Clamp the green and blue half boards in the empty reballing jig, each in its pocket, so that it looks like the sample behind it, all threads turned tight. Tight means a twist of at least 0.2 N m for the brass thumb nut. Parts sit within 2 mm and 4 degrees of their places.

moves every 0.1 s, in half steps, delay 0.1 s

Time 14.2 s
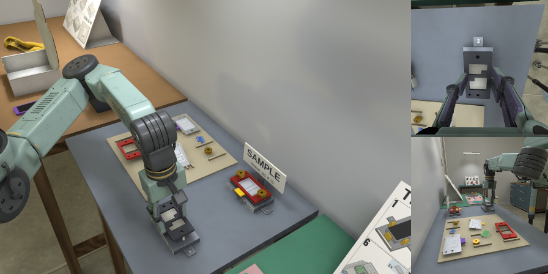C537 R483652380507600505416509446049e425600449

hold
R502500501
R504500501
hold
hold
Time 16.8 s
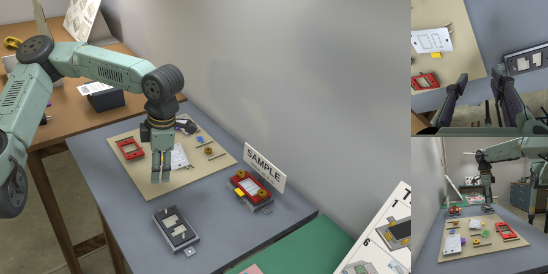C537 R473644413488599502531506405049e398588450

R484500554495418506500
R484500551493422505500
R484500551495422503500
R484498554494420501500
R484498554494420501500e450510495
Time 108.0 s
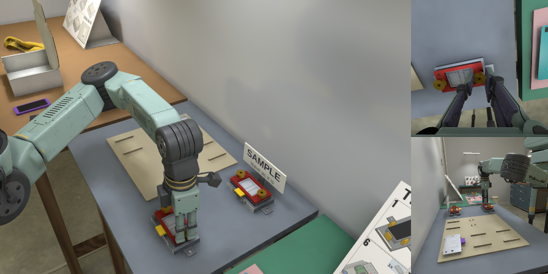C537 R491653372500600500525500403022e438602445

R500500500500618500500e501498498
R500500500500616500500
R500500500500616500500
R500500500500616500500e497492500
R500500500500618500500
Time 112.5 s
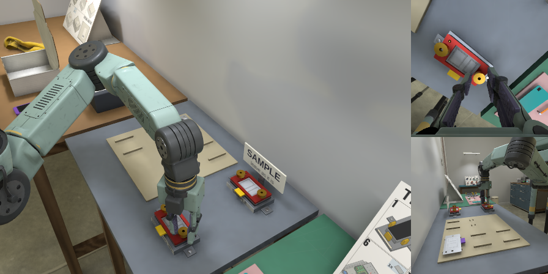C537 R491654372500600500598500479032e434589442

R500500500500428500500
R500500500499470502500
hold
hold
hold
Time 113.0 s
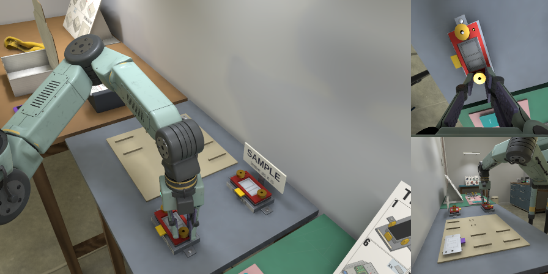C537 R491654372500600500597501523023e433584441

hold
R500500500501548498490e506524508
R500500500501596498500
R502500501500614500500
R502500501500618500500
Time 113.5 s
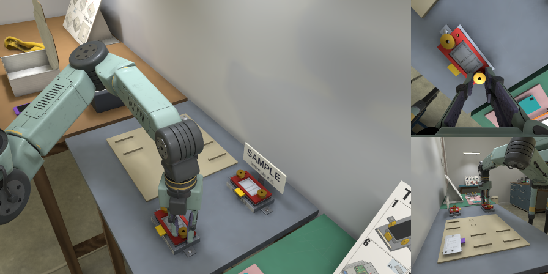C537 R491654372500600500598500479022e434589442

R502500501500618500500e511544509
R502500501500618500500
R502500501500618500500
R503500500500618500500
R501500498500618500500e513542503
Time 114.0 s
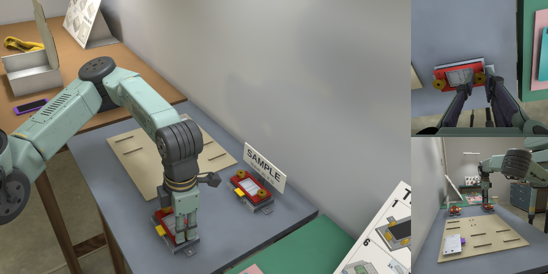C537 R490654372500600500528500404022e437599444

R501500498500618500500
R501500498498618499500e506520499
R501500498498616499500e497498500
R501500498500620500500
R501500498500618500500e500498500
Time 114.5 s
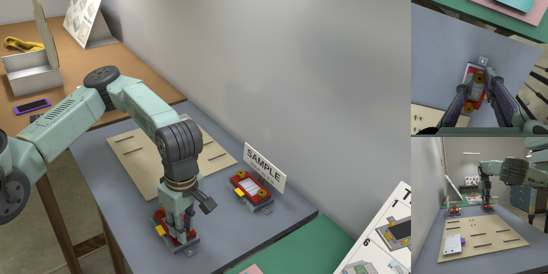C537 R491654372500600500429500430022e439605445

R501500498500618500500e496490502
R501500498500616500500
R501500498500616500500e502508501
R501500498500618500500e499498502
R500500497500618500500
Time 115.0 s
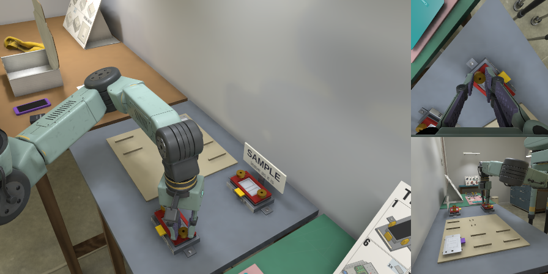C537 R491654372500600501405500531022e439606445

R498500499500618500500e498496499
R498500499499618502500e498492499
R500500500500618500500
R500500500500616500500e503506500
R500500500500620500500e498490499
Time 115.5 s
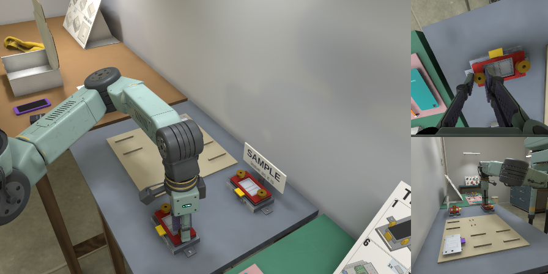C537 R491654372500600500481500598022e439606445

R500500500500620500500
R500500500500612500510
R500500500500574500500
R500500500500526500500
R500500500500460500500
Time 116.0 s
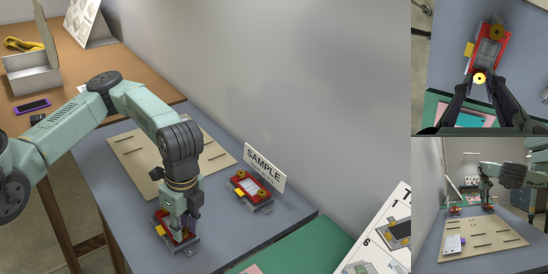C537 R491654372500600500563500577030e440609445

R500500500500410500500
R499498502500384500500
R500498500500382500500
R500500500500382500500
R500500500500384500500
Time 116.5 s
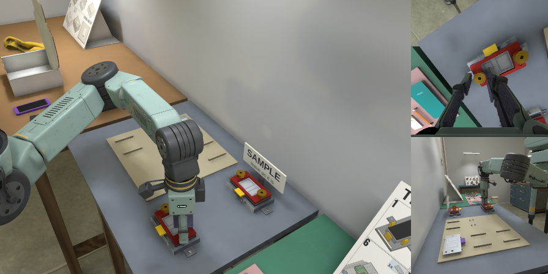C537 R491654372500600500482500598032e438602445

R500500500500384500500
R500500500500382500500
R500500500498382499500
R499500502498382499500
R499500502500384500500e491480498
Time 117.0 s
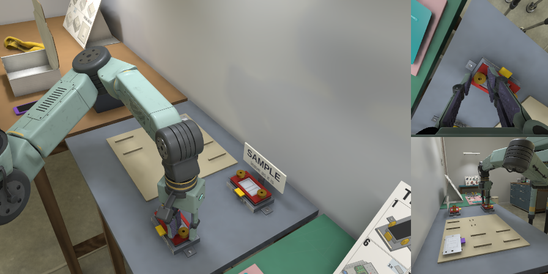C537 R491654372500600500405500530032e435592443

R500500500500380500500e498494499
R501500498500382500500e500498500
R500500500500382500500e500500500
R500500500500382500500e497500503
R500500500500382500500e500504503
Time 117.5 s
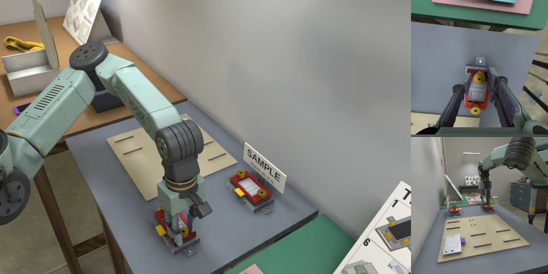C537 R491654372500600500429500430032e435589442

R500500500500382500500e498494499
R500500500500384500500e502506501
R500500500500382500500
R500500500500382500500e500500500
R500498500500380500500e497496500
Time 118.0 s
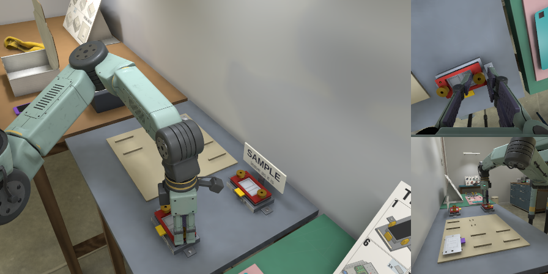C537 R491654372500600500529500404032e434589442

R500500500500380500500e503512503
R500500500500382500500e500500500
R501500498500384500500e503502500
R500500500500382500500e500498500
R500500500500390500484
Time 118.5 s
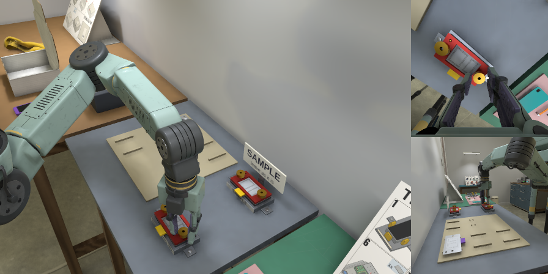C537 R491654372500600500598500481032e435589442

R500500500500426500500
R500500500500472500500
hold
R502500501500498500500
hold
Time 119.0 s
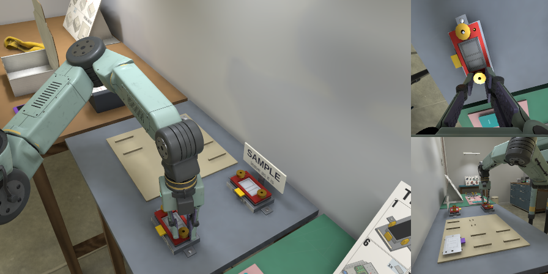C537 R491654372500600500597500525023e434586442

hold
R502500501500502500490
hold
hold
R500500500500548500500e506528508
R500500500500596500500
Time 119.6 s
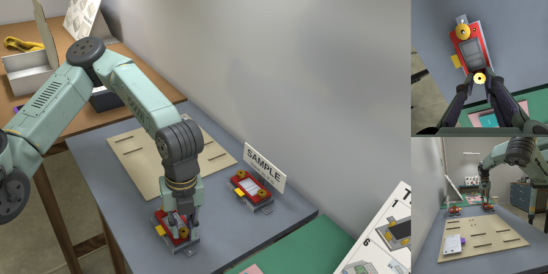C537 R491654372500600500597500525022e434586442

R500500500500616500500
R502500501500620500500
R502500501500618500500
R502500501500618500500e511540506
R502500501500618500500
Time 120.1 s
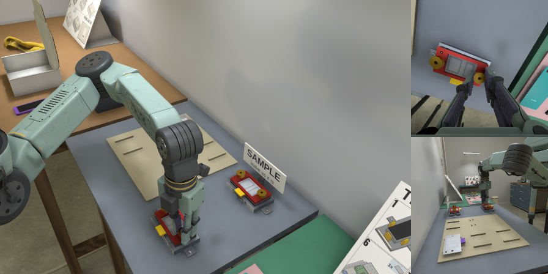C537 R491654372500600500574501432022e436596444

R503500500500616500500
R503500500498616499500e512542502
R501500498498616499500
R501500498498620499500e500504500
R501500498500618500500
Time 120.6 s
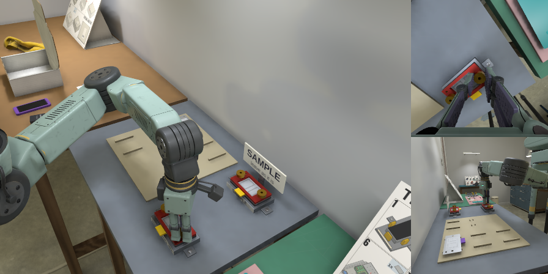C537 R491654372500600501475500403022e439607445

R501500498500620500500
R501500498500618500500e496492502
R501500498498616499500
R501500498500616500500e502508501
R501500498500620500500e500494500
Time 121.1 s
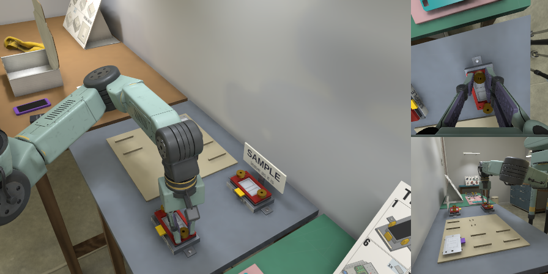C537 R491654372500600501403500476022e439606445

R500500497500620500500
R500500497500618500500
R498500499499618502500e498494499
R498500499499620502500e496484499
R498500499500618500500
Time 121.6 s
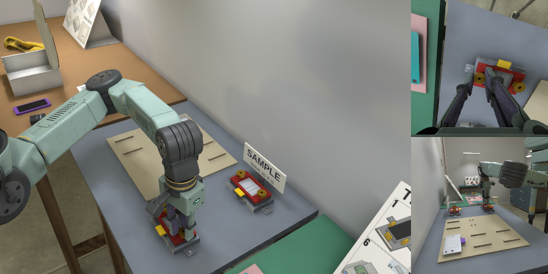C537 R491654372500600500434500575022e439607445

R500500500500620500500e500498500
R500500500500618500500e501496498
R500500500500618500500
R500500500500610500510
R500500500500574500500
